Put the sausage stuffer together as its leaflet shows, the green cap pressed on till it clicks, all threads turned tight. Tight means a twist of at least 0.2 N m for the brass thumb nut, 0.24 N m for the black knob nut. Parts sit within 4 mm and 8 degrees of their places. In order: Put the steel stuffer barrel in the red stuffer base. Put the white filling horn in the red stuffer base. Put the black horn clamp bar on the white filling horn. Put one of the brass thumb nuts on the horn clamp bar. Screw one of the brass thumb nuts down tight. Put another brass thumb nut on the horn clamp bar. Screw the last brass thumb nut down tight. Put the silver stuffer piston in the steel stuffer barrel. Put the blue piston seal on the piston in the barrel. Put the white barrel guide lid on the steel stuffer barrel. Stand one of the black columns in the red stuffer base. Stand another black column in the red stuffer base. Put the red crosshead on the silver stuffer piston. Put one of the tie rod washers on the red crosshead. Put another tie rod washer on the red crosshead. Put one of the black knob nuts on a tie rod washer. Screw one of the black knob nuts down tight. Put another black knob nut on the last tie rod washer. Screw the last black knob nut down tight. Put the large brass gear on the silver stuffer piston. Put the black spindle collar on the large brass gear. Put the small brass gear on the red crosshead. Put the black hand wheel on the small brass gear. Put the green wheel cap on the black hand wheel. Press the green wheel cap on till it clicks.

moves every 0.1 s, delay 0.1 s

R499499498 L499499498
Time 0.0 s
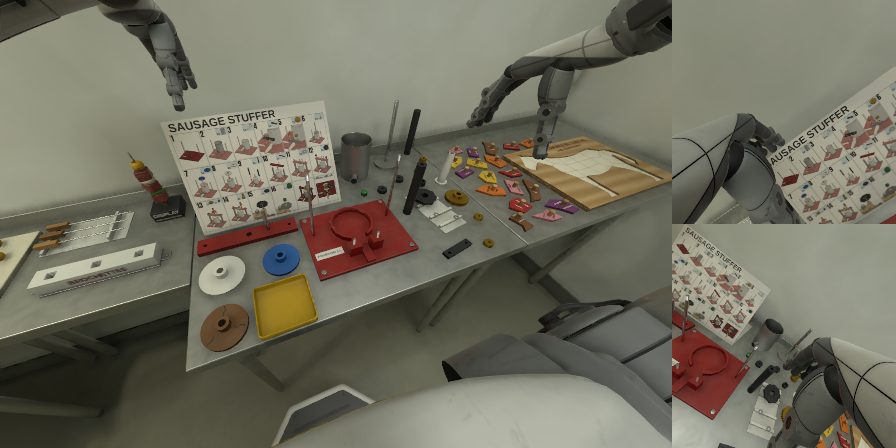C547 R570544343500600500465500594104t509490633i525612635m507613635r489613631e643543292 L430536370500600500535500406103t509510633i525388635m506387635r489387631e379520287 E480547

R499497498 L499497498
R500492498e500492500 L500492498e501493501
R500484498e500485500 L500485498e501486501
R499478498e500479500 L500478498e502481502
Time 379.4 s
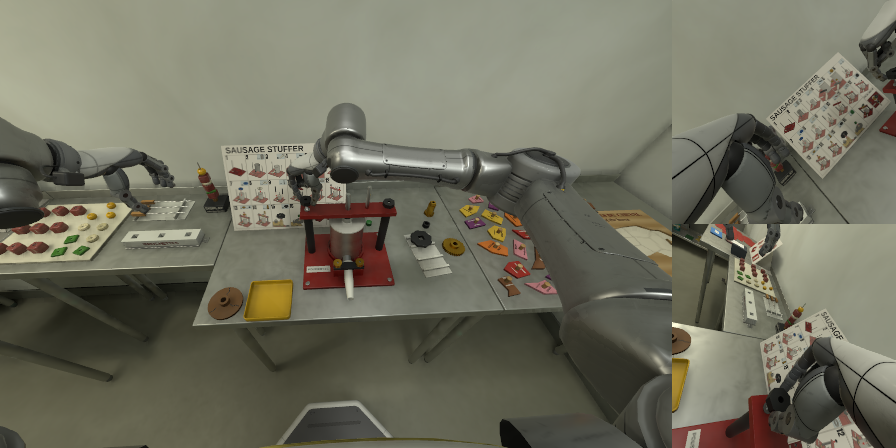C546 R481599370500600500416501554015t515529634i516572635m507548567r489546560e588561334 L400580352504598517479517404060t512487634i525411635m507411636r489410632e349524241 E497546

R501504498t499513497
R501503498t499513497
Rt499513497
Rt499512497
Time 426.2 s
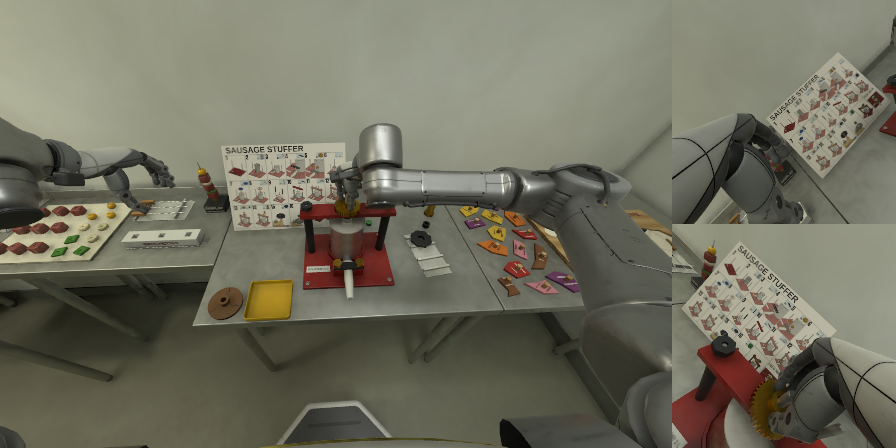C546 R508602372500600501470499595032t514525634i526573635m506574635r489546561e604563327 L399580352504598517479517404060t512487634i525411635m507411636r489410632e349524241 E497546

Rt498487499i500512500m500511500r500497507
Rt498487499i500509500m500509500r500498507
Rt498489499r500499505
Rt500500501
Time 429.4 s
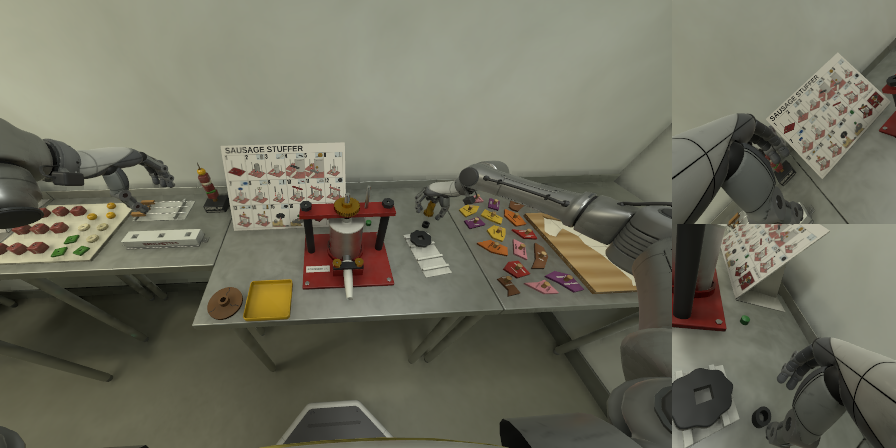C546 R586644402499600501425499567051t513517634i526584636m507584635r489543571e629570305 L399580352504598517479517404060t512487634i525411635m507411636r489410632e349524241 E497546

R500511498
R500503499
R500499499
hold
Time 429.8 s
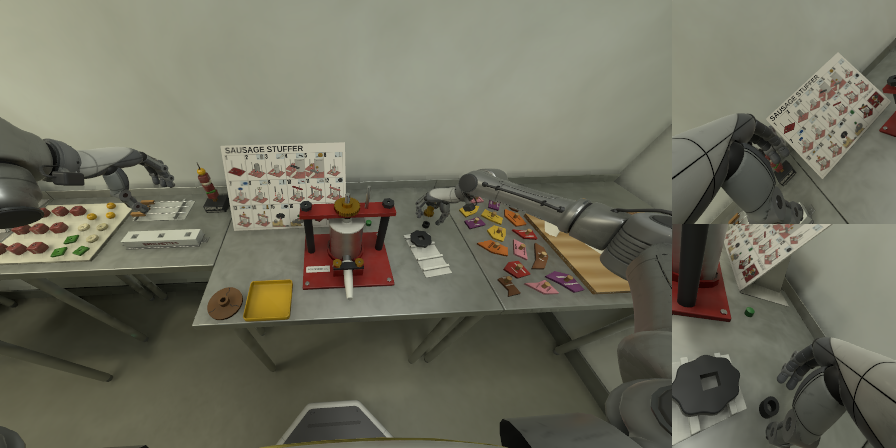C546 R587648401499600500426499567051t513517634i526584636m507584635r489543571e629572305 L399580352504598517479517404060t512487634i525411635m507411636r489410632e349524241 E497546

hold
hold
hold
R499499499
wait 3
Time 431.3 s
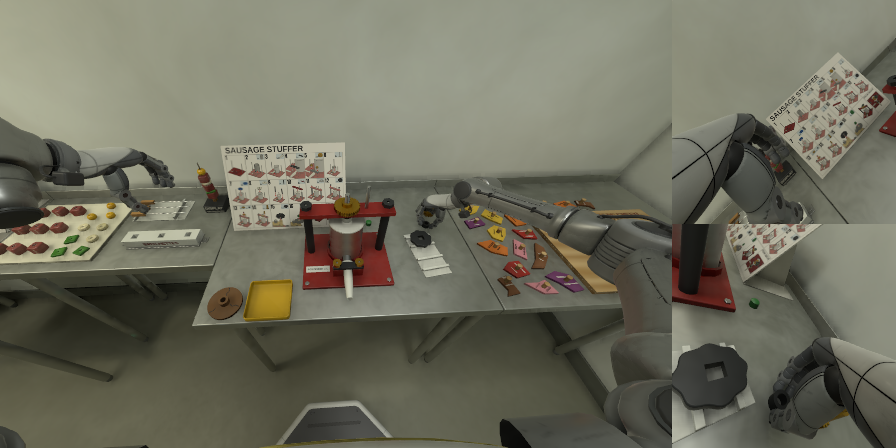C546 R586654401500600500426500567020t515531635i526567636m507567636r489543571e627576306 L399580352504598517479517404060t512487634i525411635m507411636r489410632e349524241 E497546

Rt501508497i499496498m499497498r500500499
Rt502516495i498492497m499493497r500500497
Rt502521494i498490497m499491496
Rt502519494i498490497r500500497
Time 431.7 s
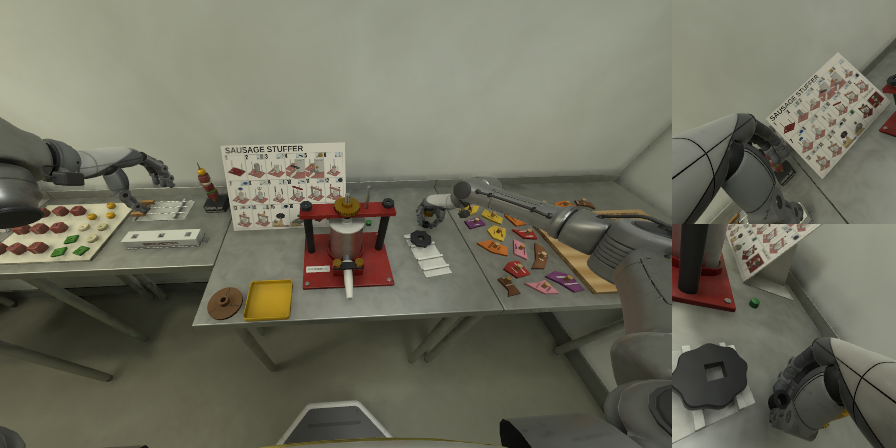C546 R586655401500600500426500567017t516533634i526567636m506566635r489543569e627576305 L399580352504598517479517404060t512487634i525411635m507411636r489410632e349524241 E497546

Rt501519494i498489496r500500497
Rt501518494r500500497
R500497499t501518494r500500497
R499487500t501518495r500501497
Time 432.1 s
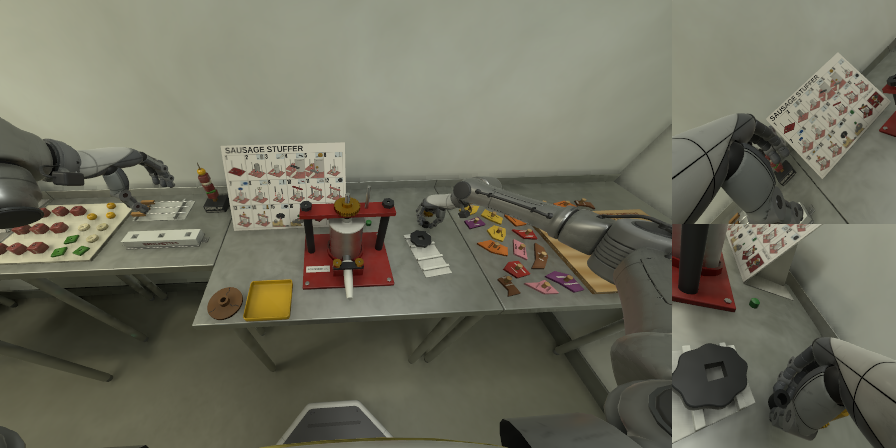C546 R586654401500600500426500567017t516533634i525567635m506566635r489543565e627576305 L399580352504598517479517404060t512487634i525411635m507411636r489410632e349524241 E497546

R497474501t501518495r500501497
R490462504t501518494r500501497
R481455507t501519494r500501498e497478510
R477452510t501519494e494477512
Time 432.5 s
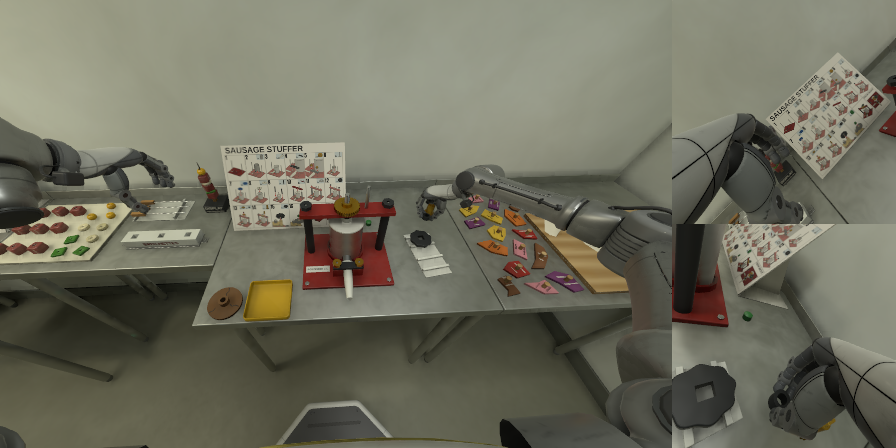C546 R582640403500600500426500567017t516533634i525567635m506566635r489545561e628569307 L399580352504598517479517404060t512487634i525411635m507411636r489410632e348524241 E497546

R476453510t500518494r500502499e491479515
R475453510t500518494
R476452510t500518494
R475453509500500501500t500518494
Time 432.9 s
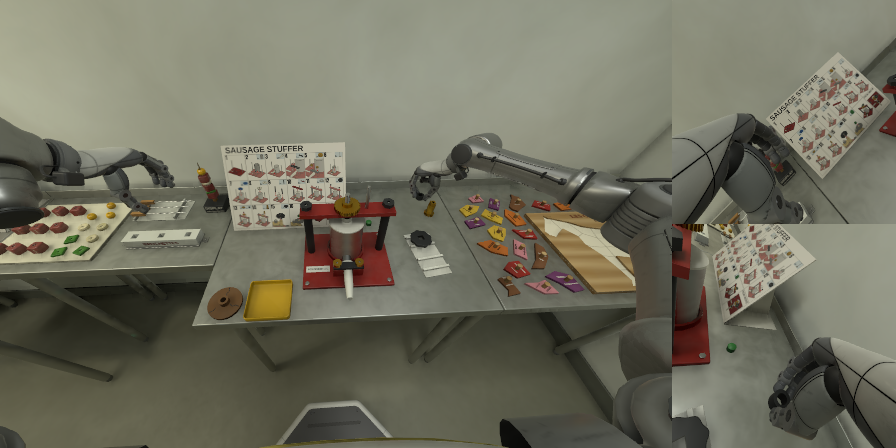C546 R572620408500600500426500567017t516533634i525567635m506566635r489547560e625560312 L399580352504598517479517404060t512487634i525411635m507411636r489410632e349524241 E497546

R473455507t500518494
R466463499t500518494
R459471491t500518494
R455478484t500518494e491490508
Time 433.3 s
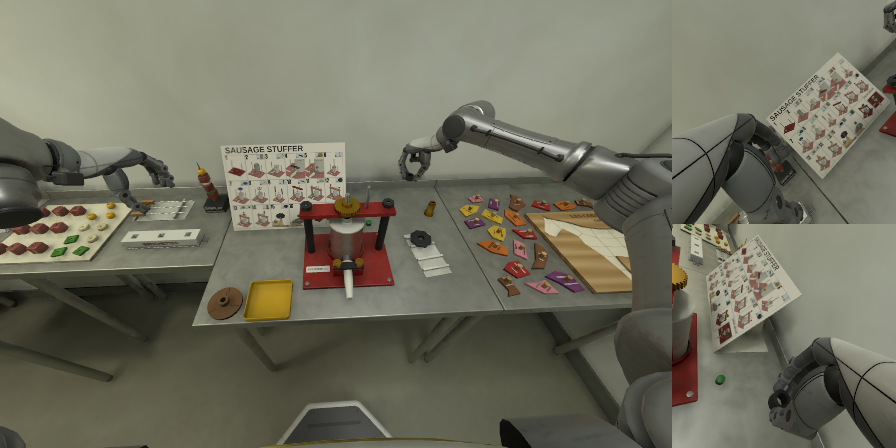C546 R557604409500600500426500567017t516533634i525567635m506566635r489547560e621554316 L399580352504598517479517404060t512487634i525411635m507411636r489410632e349524241 E497546

R453480481500499501500t500518494e489490510
R453482480t499518494
R453483480500500501500t499518494
R453483481t499518494m500493497
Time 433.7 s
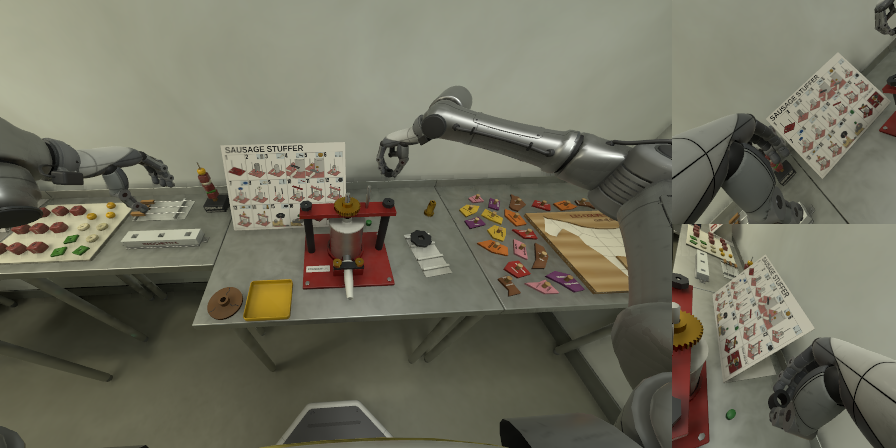C546 R534595400499600500426499567017t516533634i525567635m506566635r489547560e617550320 L399580352504598517479517404060t512487634i525411635m507411636r489410632e349524241 E497546

R454483480t499518494
R457483475500500501500t499518494
R462484469t499518494
R470485461t499518494e496493503
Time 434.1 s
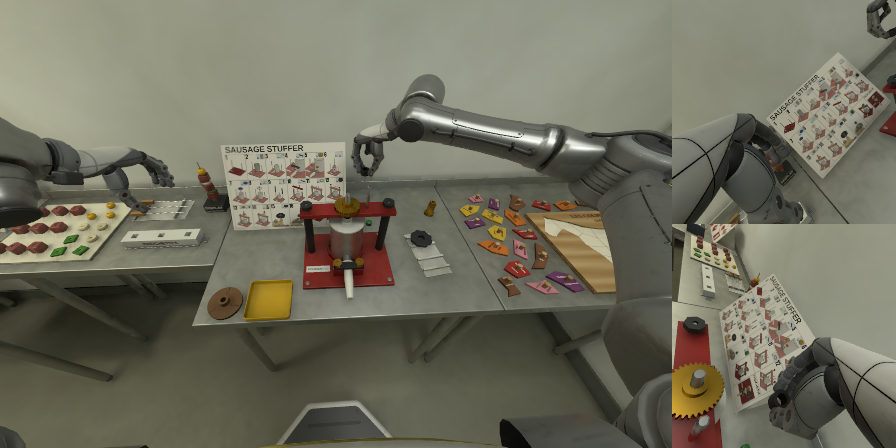C546 R518590391499600500426499567017t516533634i525567635m506566635r489547560e611548324 L399580352504598517479517404060t512487634i525411635m507411636r489410632e349524241 E497546

R478487454t499518494e502493499
R483490455499499501500t499518494e504496498
R487495463t498518494e502498499
R493505478t498518494e499505501
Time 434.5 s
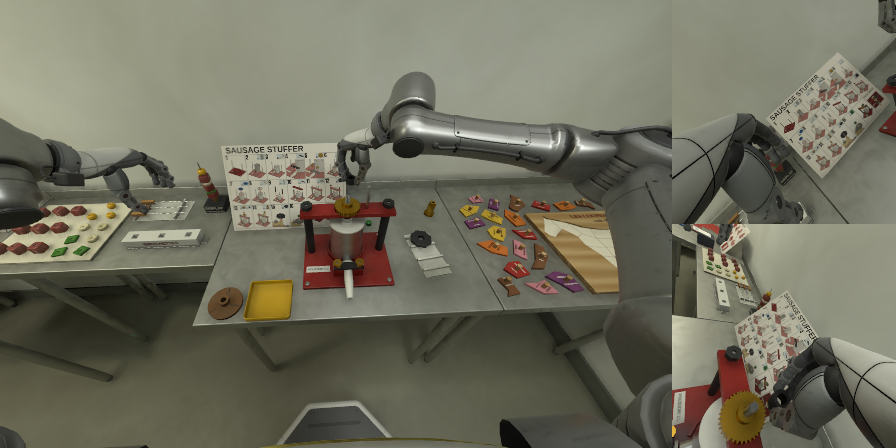C546 R509586373498600501425498566017t516533634i525567635m506566635r489547560e612546323 L399580352504598517479517404060t512487634i525411635m507411636r489410632e349524241 E497546

R498512492t498518494e500508501
R501510498t498518494
Rt498518494
R501499499t498518494
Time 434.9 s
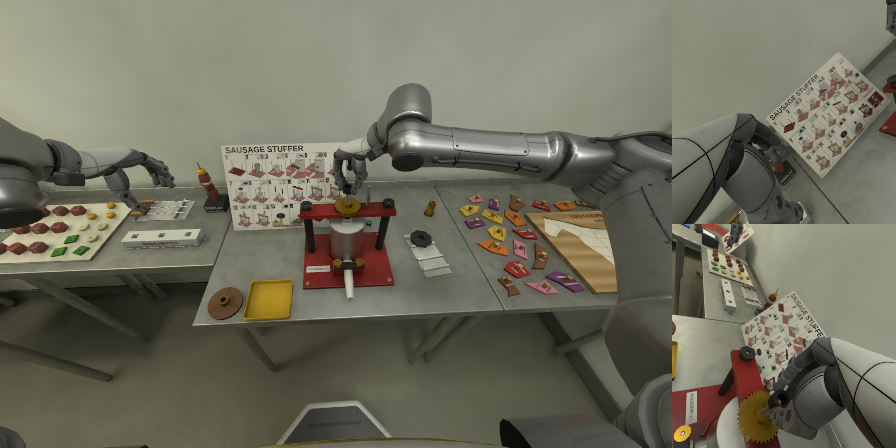C546 R509590371498600500425499566017t516533634i525567635m506566635r489547560e612548323 L399580352504598517479517404060t512487634i525411635m507411636r489410632e349524241 E497546

Rt498518494
Rt498518494
Rt498518494
R502500499t497518494
R503500499t497518494
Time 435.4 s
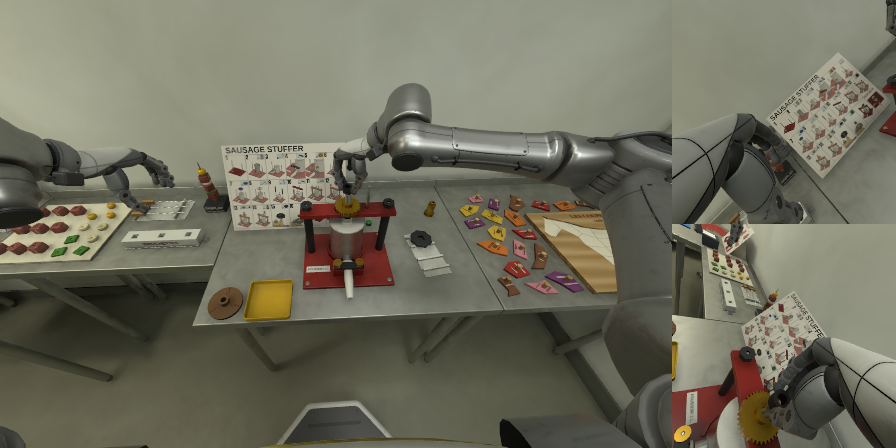C546 R509590371498600500425499566017t516533634i525567635m506566635r489547560e612548323 L399580352504598517479517404060t512487634i525411635m507411636r489410632e349524241 E497546

Rt497518494
Rt497518494
Rt497518494
Rt497518494
R501500499t497518494
R501502498t497518494
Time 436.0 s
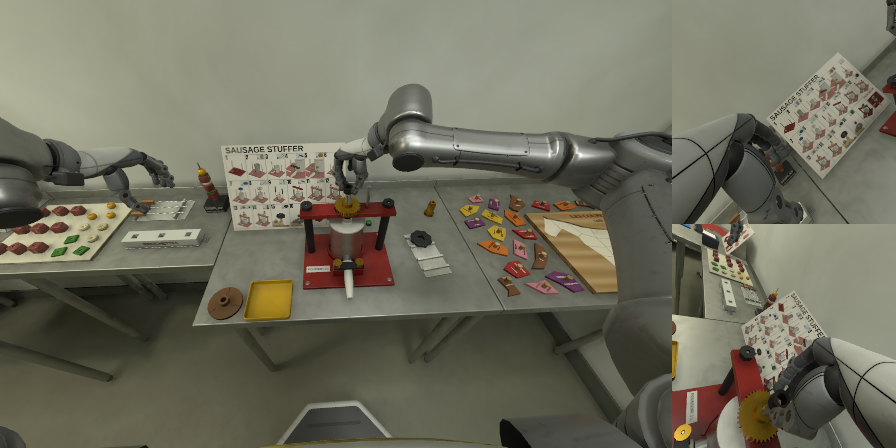C546 R509590371498600500425499566017t516533634i525567635m506566635r489547560e612548323 L399580352504598517479517404060t512487634i525411635m507411636r489410632e349524241 E497546

R501504498t497518494
R501505499t497518494
R502505499t496518494
R502505499t496518494
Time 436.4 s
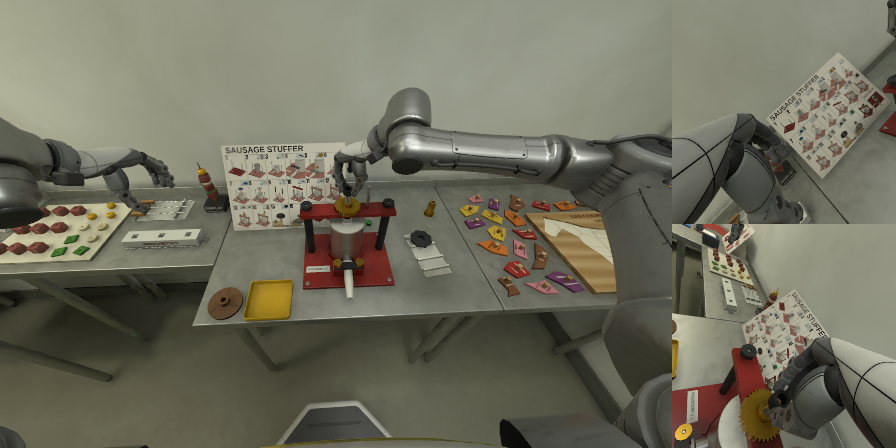C546 R509592371498600499425499566017t516533634i525567635m506566635r489547560e612550323 L399580352504598517479517404060t512487634i525411635m507411636r489410632e349524241 E497546

R501503499t496518494
Rt496518494
Rt496518494
Rt496518494m500493498
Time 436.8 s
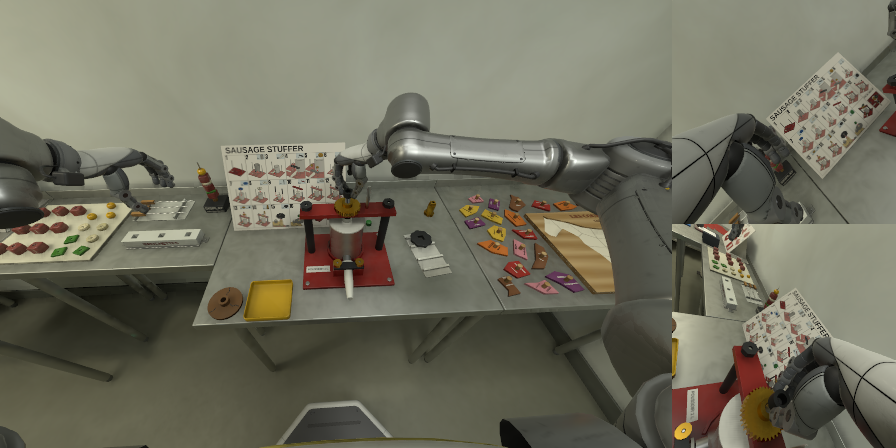C546 R509593371498600500425499566017t516533634i525567635m506566635r489547560e612550323 L399580352504598517479517404060t512487634i525411635m507411636r489410632e349524241 E497546

Rt496518494
R501503498t496518494
R501510498t496518494m500493497
R501513499t495518494
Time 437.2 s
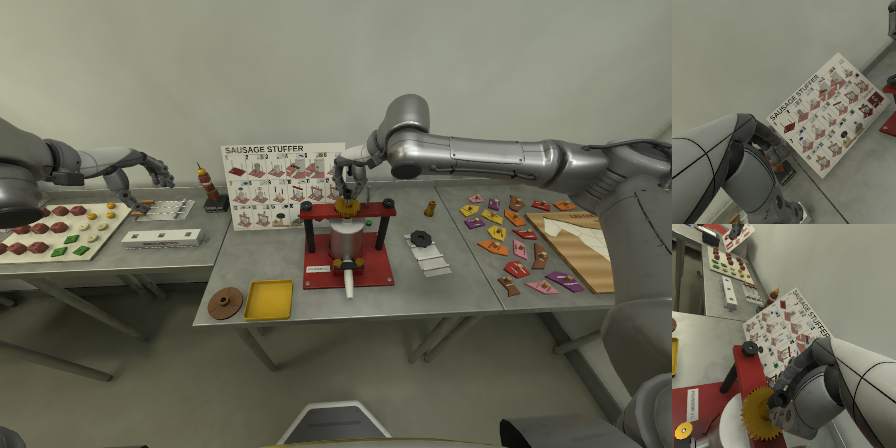C546 R509595371498600500425499566017t516533634i525567635m507566635r489547560e612552323 L399580352504598517479517404060t512487634i525411635m507411636r489410632e349524241 E497546

R501511499t495518494
R501507498t495518494
Rt495518494
Rt495518494
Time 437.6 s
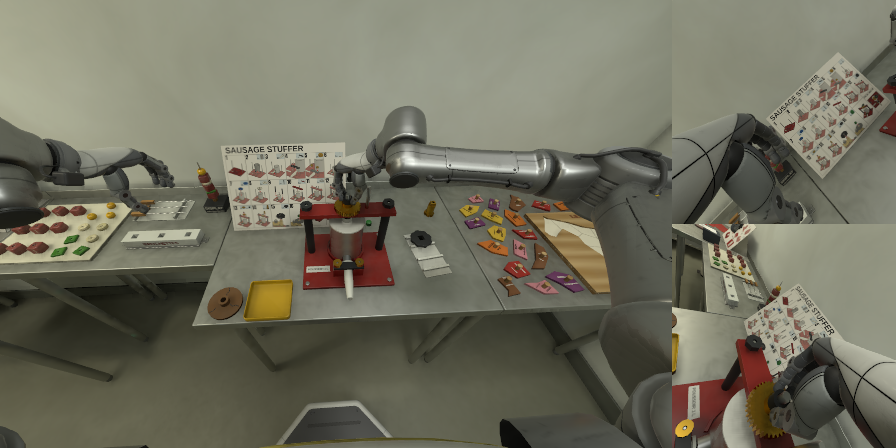C546 R509599371498600500425499566017t516533634i525567635m507566635r489547560e612554323 L399580352504598517479517404060t512487634i525411635m507411636r489410632e349524241 E497546

Rt495518494
Rt495518494i499489497
Rt497509498i499495499m500497499
Rt500501500i499500500m500499500
Rt500499500i499501500m500501500
hold
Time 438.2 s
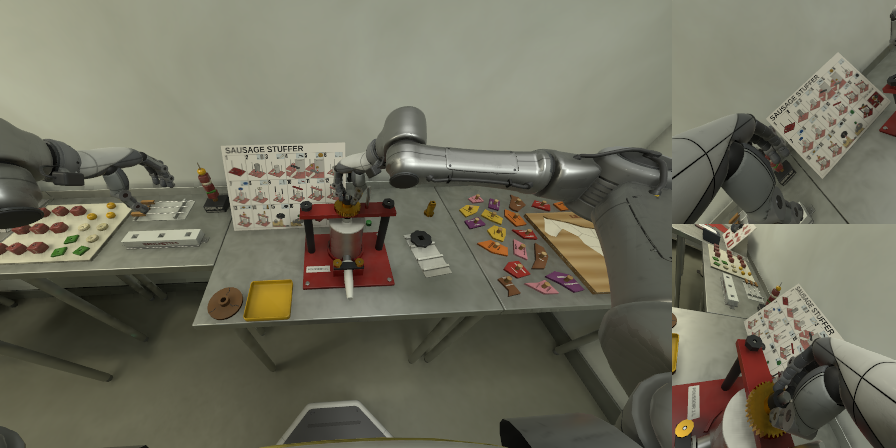C546 R509599371498600500425499566020t515531634i525568636m507567635r489547560e613554323 L399580352504598517479517404060t512487634i525411635m507411636r489410632e349524241 E497546

Rt500500499i500501500m500501500
Rt500499500m500501500
Rt499496500i500505500m500505500
Rt499491500i500508500m500512500r500498505
Rt498490500i500511500m500516500r500497507
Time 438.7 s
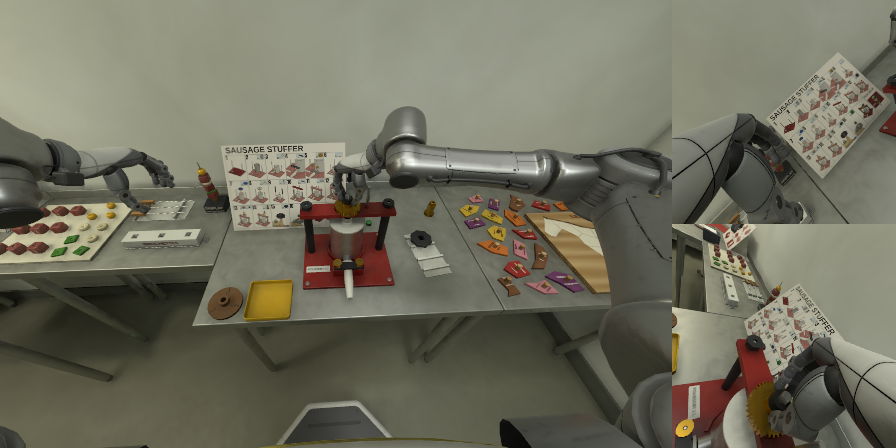C546 R509599371498600500425499566030t515527634i525573636m507573635r489546562e613554323 L399580352504598517479517404060t512487634i525411635m507411636r489410632e349524241 E497546

Rt498489500i500511500m500512500r500497507
Rt498491500i500510500m500508500r500499506
Rt499495500
hold
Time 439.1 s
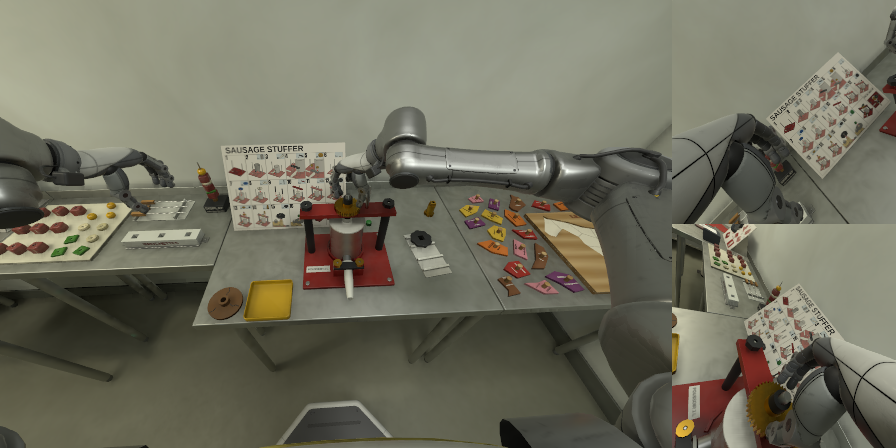C546 R509599371498600500425499566055t513515634i525586636m507586635r489543571e613554323 L399580352504598517479517404060t512487634i525411635m507411636r489410632e349524241 E497546

Rr500500501
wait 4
R501492499
R501479499
R505465501501501500500
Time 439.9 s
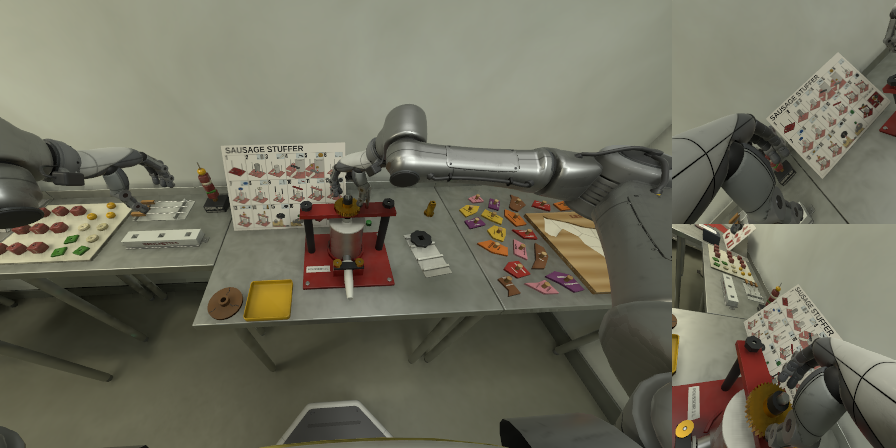C546 R509595371498600500425499566056t513515634i525587636m507587635r489543571e612552323 L399580352504598517479517404060t512487634i525411635m507411636r489410632e349524241 E497546

R510456503
R522462510500502500500
R537479519500503500500
R548493525500504500500
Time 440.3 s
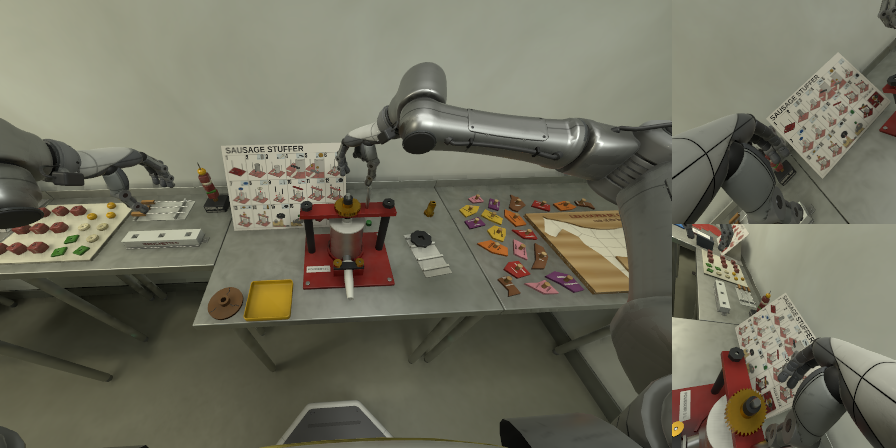C546 R518581376498600500427498569056t513515634i525587636m507587635r489543571e617543320 L399580352504598517479517404060t512487634i525411635m507411636r489410632e349524241 E497546

R552498526500505500500e520493483
R551499526500505499500
R550499526500505499500
R550500526500505500500
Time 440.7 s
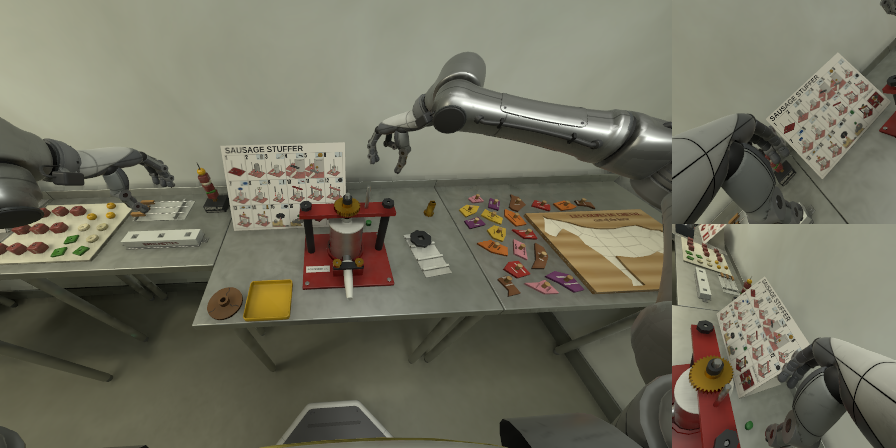C546 R539580388498600500432499573056t513515634i525587636m507587635r489543571e625541313 L399580352504598517479517404060t512487634i525411635m507411636r489410632e349524241 E497546

R550500525500505499500
R549504525501504499500
R546513524501504499500
R542525521500504499500
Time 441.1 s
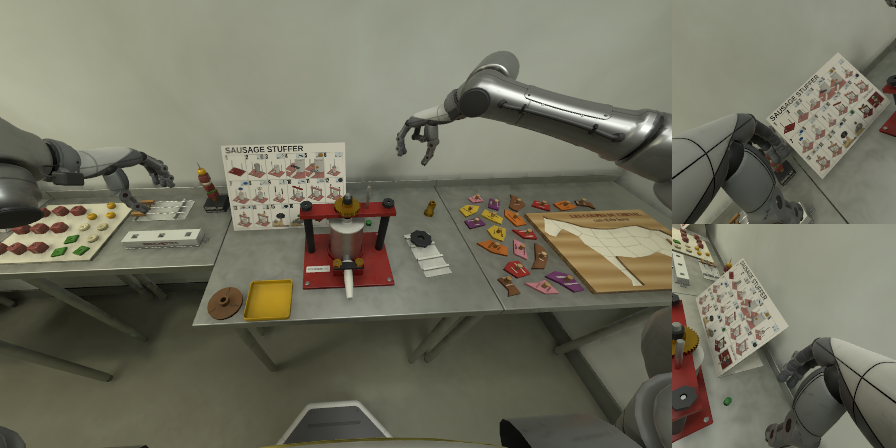C546 R559583399499600500437499577056t513515634i525587636m507587635r489543571e629542309 L399580352504598517479517404060t512487634i525411635m507411636r489410632e349524241 E497546

R536536518500504500500
R532542516501503500500e501518500
R530544515501503499500e499518501
R530543515501503499500e497519503
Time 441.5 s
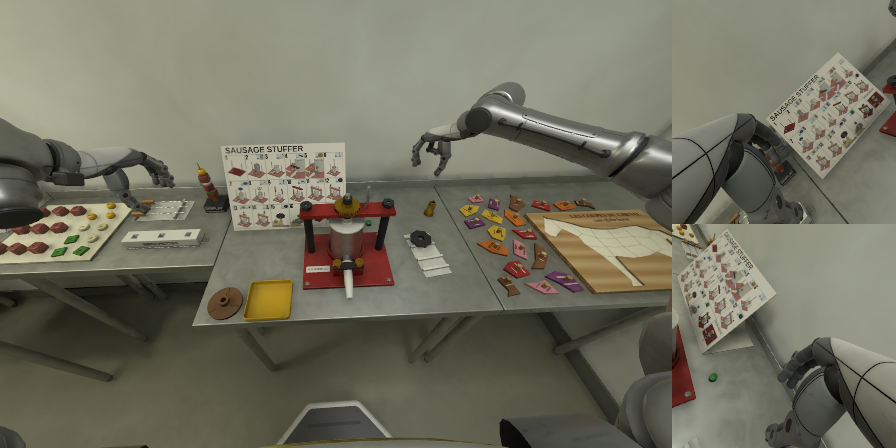C546 R575603408499600500441500581056t513515634i525587636m507587635r489543571e630549308 L399580352504598517479517404060t512487634i525411635m507411636r489410632e349524241 E497546

R530544515501503499500
R531544516501503499500
R531543516501503500500
R527542514501503500500
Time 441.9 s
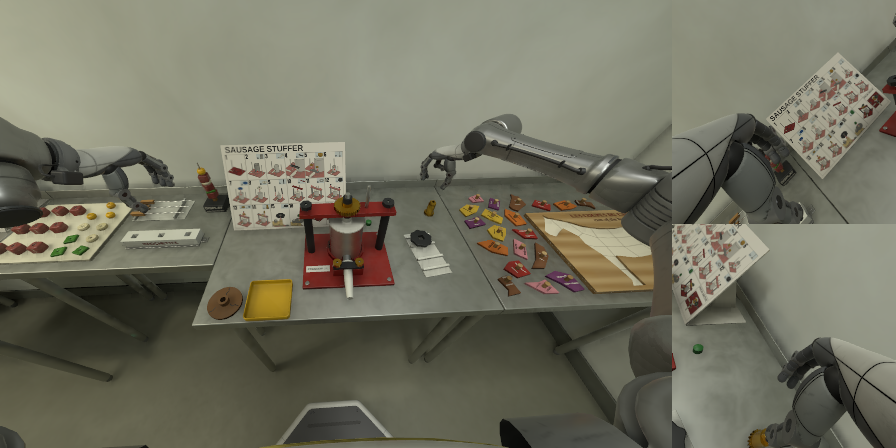C546 R587619414499600500444499583056t513515634i525587636m507587635r489543571e627558310 L399580352504598517479517404060t512487634i525411635m507411636r489410632e349524241 E497546

R523540512
R516534508501502499500
R506525503
R500516499
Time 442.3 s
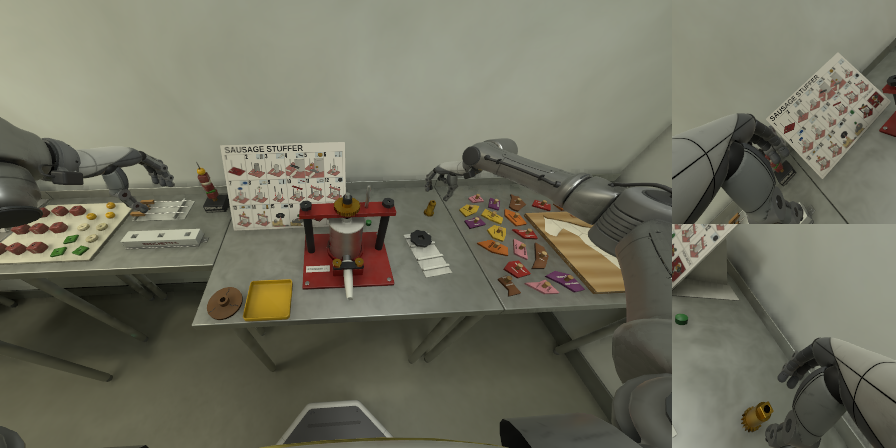C546 R594634418499600500446499584056t513515634i525587636m507587635r489543571e623566312 L399580351504598517479517404060t512487634i525411635m507411636r489410632e349524241 E497546

hold
hold
R500499499
hold
hold
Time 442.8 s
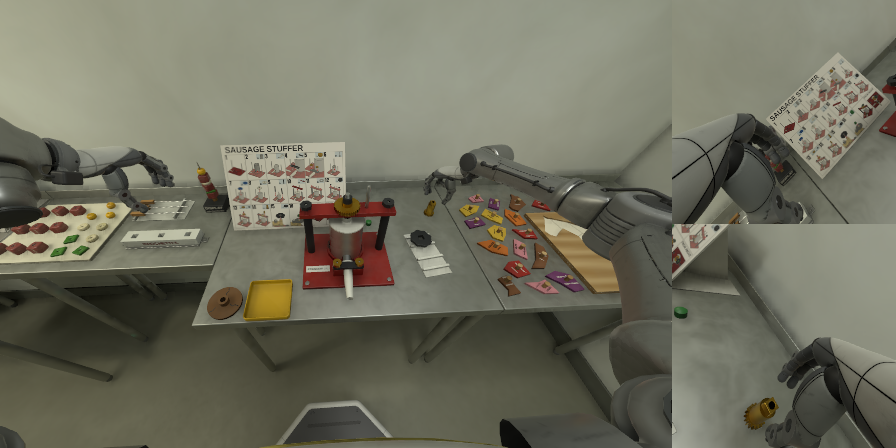C546 R594635418500600501446499584056t513515634i525587636m507587635r489543571e623567312 L399580352504598517479517404060t512487634i525411635m507411636r489410632e349524241 E497546

hold
hold
R499498498
R498498498
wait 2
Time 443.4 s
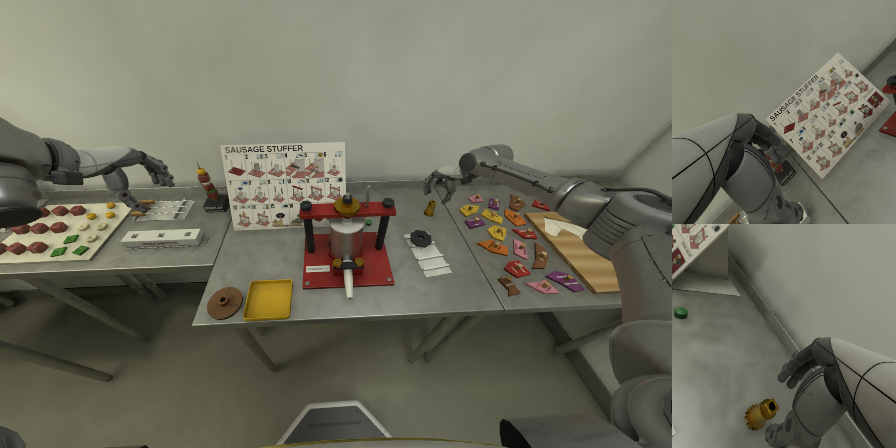C546 R594635418500600501446499584056t513515634i525587636m507587635r489543571e623567312 L399580352504598517479517404060t512487634i525411635m507411636r489410632e349524241 E497546

hold
R500506499500499500500t501504500i500496500m500496500
R500514499t501507500i500493500m500493500e492506505
R500520499499499500500t502510500i500490500m500490500
R501520499t502511500i500489500m500490500
